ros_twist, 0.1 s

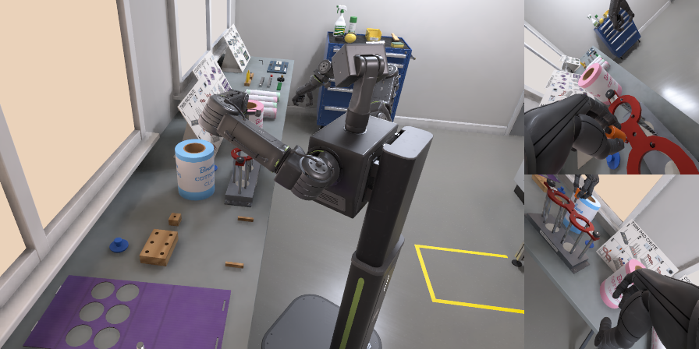R 503 -481 1046, 0 0 -100, 77 64 0, 20, tips 14 16 91, 14 61 91, 5 36 62, -9 33 56, -18 33 50. L 537 -89 1042, 0 1 -100, -51 86 1, 11, tips 12 -27 105, 20 -50 106, 6 -51 105, -8 -36 47, -18 -35 43. Base. Camera -307 982 1735, 48 -69 -55, -80 -60 5

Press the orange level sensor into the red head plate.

right_twist: {linear: {x: 0.000, y: 0.000, z: 0.000}, angular: {x: 0.00, y: 0.00, z: 0.00}}
right_gripper: {position: 0.020}
right_thumb: {thumb_x: 0.000, thumb_y: 0.000, thumb_z: 0.000}
right_index: {index_x: 0.000, index_y: 0.000, index_z: 0.000}
right_middle: {middle_x: 0.000, middle_y: 0.000, middle_z: 0.000}
right_ring: {ring_x: 0.000, ring_y: 0.000, ring_z: 0.000}
right_little: {little_x: 0.000, little_y: 0.000, little_z: 0.000}
left_twist: {linear: {x: -0.003, y: -0.025, z: -0.010}, angular: {x: 0.00, y: 0.00, z: 0.00}}
left_gripper: {position: 0.000}
left_thumb: {thumb_x: 0.000, thumb_y: 0.000, thumb_z: 0.000}
left_index: {index_x: 0.000, index_y: 0.000, index_z: 0.000}
left_middle: {middle_x: 0.000, middle_y: 0.000, middle_z: 0.000}
left_ring: {ring_x: 0.000, ring_y: 0.000, ring_z: 0.000}
left_little: {little_x: 0.000, little_y: 0.000, little_z: 0.000}
cmd_vel: {linear: {x: 0.000, y: 0.000}, angular: {z: 0.00}}
